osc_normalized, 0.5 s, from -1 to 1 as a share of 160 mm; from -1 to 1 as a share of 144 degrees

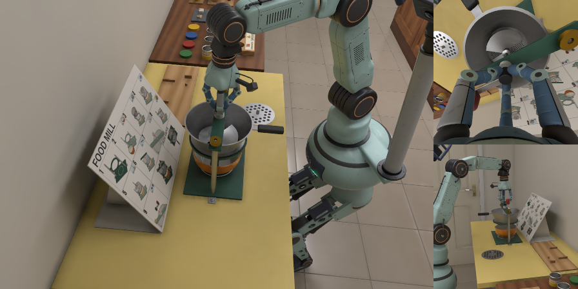R 450 69 247, 0 -5 -100, 98 17 -1, 15, tips 0 -15 144, 14 4 145, -14 10 145. Base. Camera 682 814 882, -21 -67 -71, -97 26 4

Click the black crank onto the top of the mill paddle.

[0.000, 0.000, 0.000, 0.000, 0.000, 0.000, 0.69, 0.000, -0.225, 0.141, 0.267, 0.130, 0.230, -0.263, 0.170, 0.235, 0.000, 0.000, 0.000]
